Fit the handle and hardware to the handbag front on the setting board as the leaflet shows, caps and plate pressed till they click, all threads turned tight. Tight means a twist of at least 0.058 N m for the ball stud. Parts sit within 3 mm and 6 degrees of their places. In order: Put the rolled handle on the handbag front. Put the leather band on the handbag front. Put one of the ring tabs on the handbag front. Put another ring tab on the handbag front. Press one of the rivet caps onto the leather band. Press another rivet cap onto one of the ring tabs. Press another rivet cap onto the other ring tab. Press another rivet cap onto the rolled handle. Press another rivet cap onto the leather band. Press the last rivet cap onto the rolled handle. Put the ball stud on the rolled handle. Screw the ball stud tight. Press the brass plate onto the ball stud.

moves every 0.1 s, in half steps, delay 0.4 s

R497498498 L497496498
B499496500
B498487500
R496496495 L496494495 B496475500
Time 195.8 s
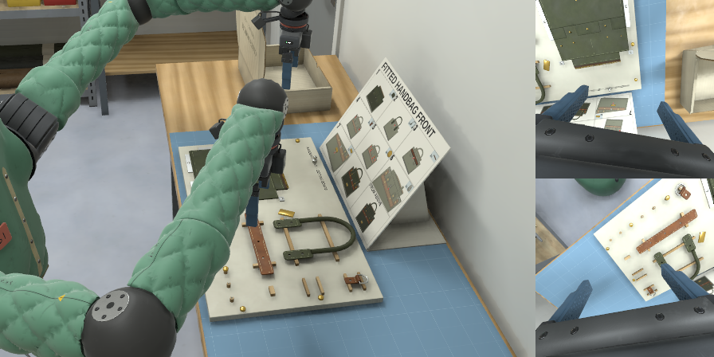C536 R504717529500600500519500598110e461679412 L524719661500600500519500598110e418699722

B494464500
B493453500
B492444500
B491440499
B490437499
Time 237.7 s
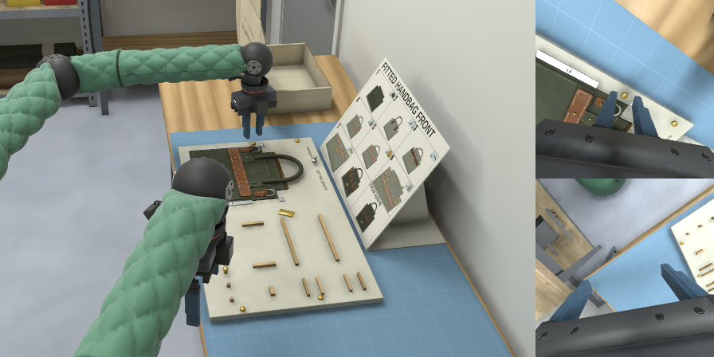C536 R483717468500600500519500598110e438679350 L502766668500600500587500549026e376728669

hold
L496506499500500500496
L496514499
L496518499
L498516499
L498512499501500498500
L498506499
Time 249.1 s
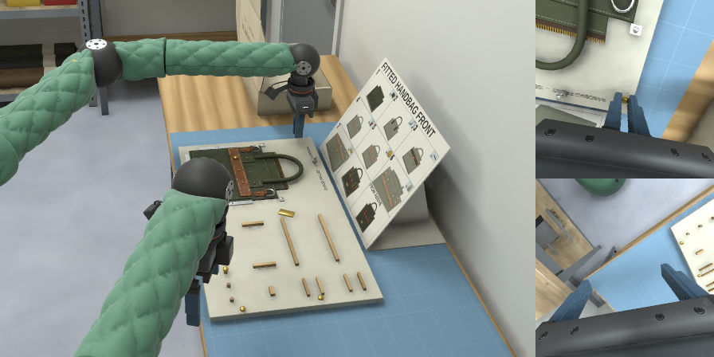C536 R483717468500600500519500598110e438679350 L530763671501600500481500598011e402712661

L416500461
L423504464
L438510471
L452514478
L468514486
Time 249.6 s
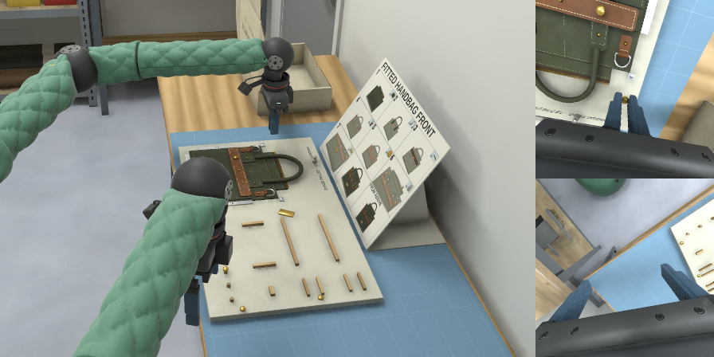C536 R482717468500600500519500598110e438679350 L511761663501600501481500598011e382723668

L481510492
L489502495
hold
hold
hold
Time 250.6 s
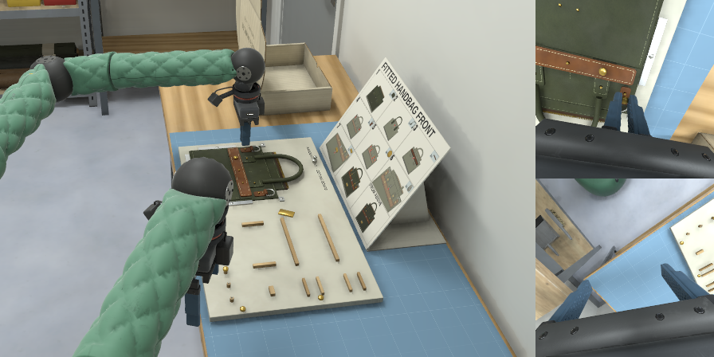C536 R483717468500600500519500598110e438679350 L497767657500600500481500598011e372729669

L498502499
L498502499
L498504496
L498504496
L498508499
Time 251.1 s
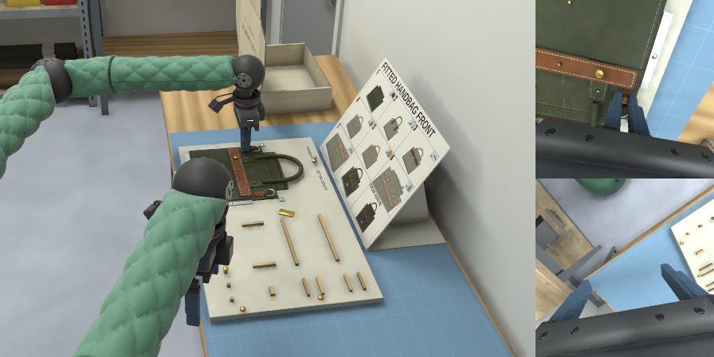C536 R483717468500600500519500598110e438679350 L498770657500600500481500598011e372731669

L498512499
L498512499
L498514499
L498512499
L498504499
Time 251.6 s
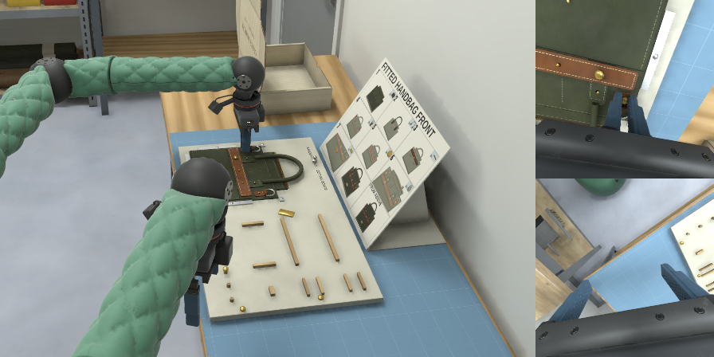C536 R482717467500600500519500598110e438679350 L497771657501600500481500598011e372731669

L498498499
L498496499
hold
hold
hold
L498496499500500500516
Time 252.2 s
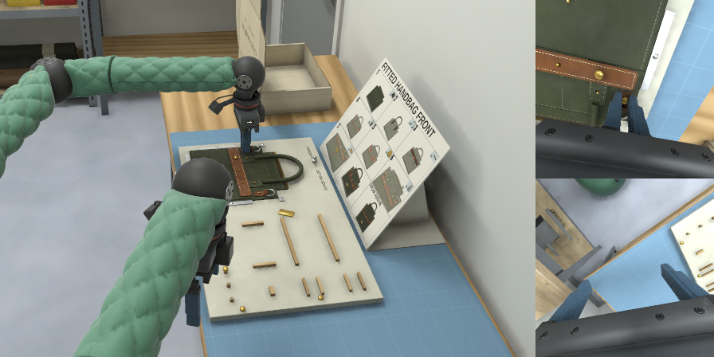C536 R483718468500600500519500598110e439679350 L498771657500600500481500598011e372731669

hold
hold
hold
L498494496
L498482496
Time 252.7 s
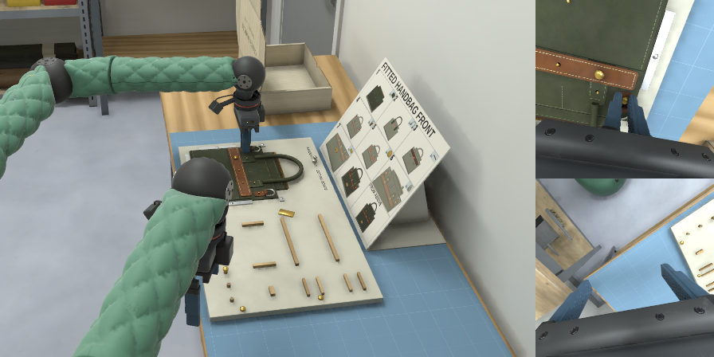C536 R483717468500600500519500598110e438679350 L498771657500600500481500598021e372731669

L498470496
L497458491
L494450479
L489460447
L485476418
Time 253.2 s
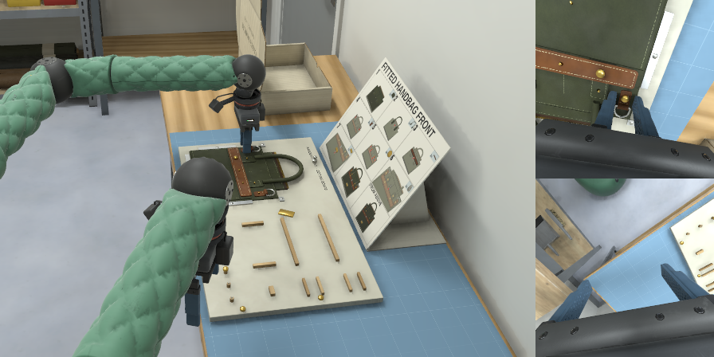C536 R483717468500600500519500598110e438679350 L498767657500600500481500598027e372730669

L483490407
L482496401
L482498404e519492496
L483498400e525492495
L483498402
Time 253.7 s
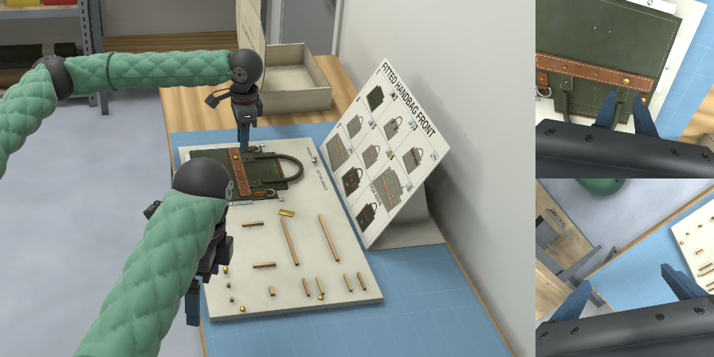C536 R483717467500600500519500598110e438679350 L495760641500600500481500598027e374729669

L483498400
L483498400
L483498402
L483498402
L483498402
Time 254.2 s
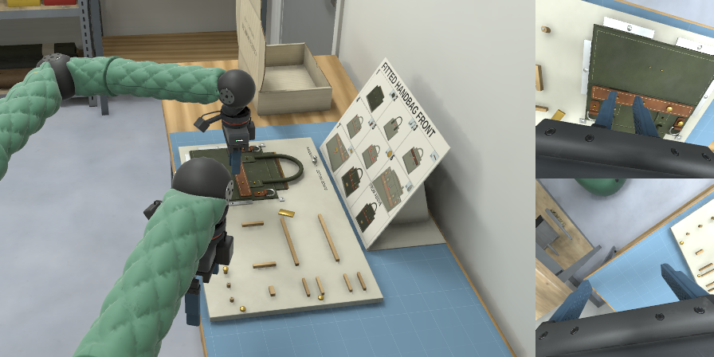C536 R483717468500600500519500598110e438679350 L490761615500600500481500598027e378726668

L482496404
L482498404
L485502418
L489506437e539472485
L491508456
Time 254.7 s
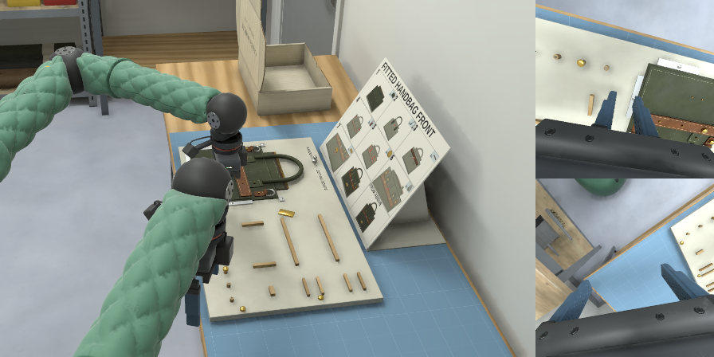C536 R483717468500600500519500598110e438679350 L486761586500600500481500598027e388720666

L492506468500500500500
L494506484
hold
hold
L498496499
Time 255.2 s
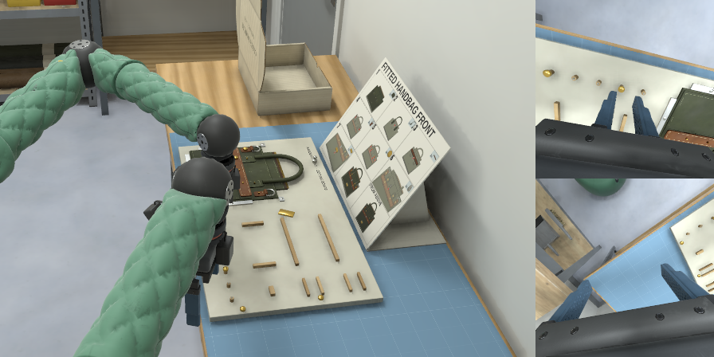C536 R483717468500600500519500598110e438679350 L483763573500600500481500598027e396715663

hold
L498504499
L498514499
L498520499
L498518499
L497514498
L497508498
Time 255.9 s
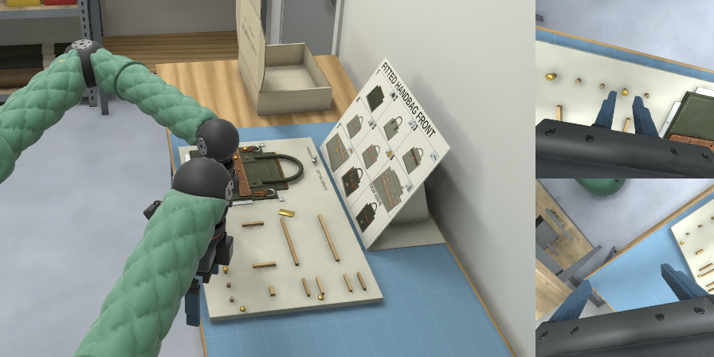C536 R483717467500600500519500598110e438679350 L483766572500600500481500598027e396715663

L498502499
L498498499
hold
hold
L498496499500500500473
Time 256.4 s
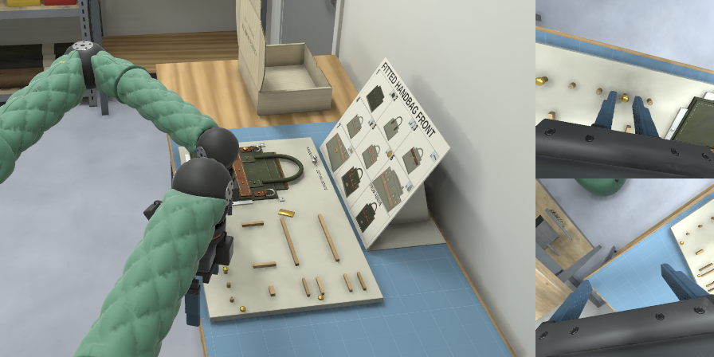C536 R483717468500600500519500598110e438679350 L483770572500600500481500598027e396716663

hold
hold
hold
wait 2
L497490498
L497478498
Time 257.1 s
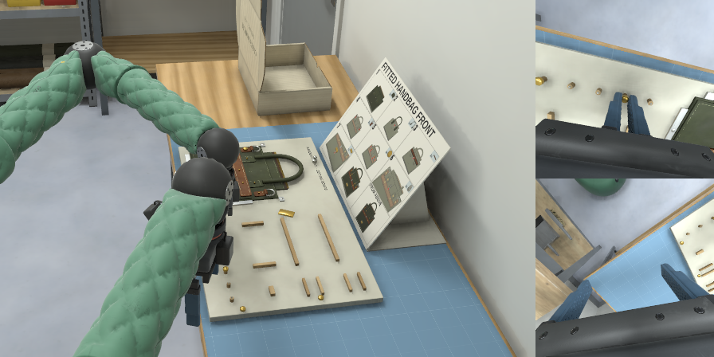C536 R483717468500600500519500598110e438679350 L484770572500600500481500598011e396716663

L501464503
L506454513
L520460535
L537476560
L546490579
L547498584
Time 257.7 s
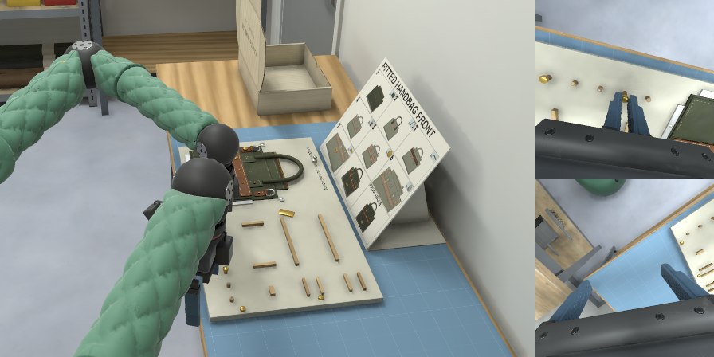C536 R483717468500600500519500598110e438679350 L484765573500600500481500598011e396715663

L547500584
L548498583
L544502575
L535510559
L526512544
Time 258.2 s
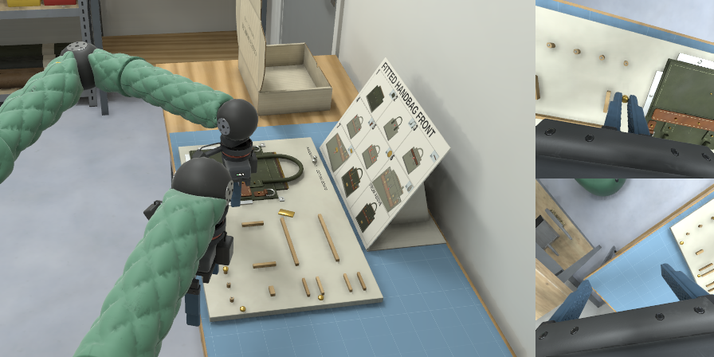C536 R483717468500600500519500598110e438679350 L495761592499600499481500598011e393717665

L518514531
L509510516
L501502506
hold
hold
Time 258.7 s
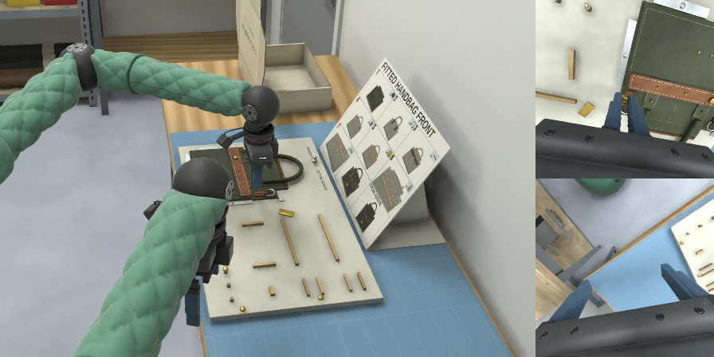C536 R483717468500600500519500598110e438679350 L506764608499600500481500598011e393718665

hold
L499506497
L501514498
L500514500
L498510499
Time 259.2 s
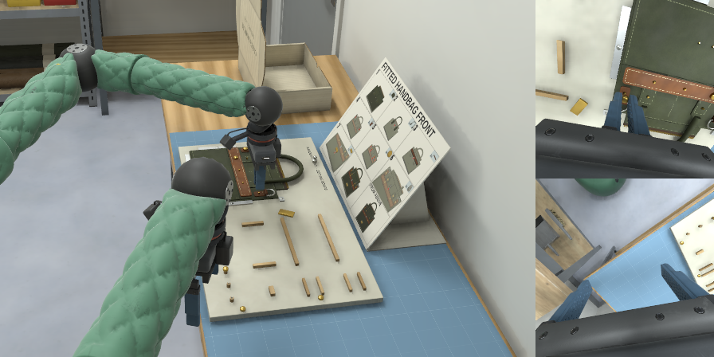C536 R483717468500600500519500598110e438679350 L507765610500600500481500598011e393718665

L497506498
L497504498
L498502499
L498504499
L498504499
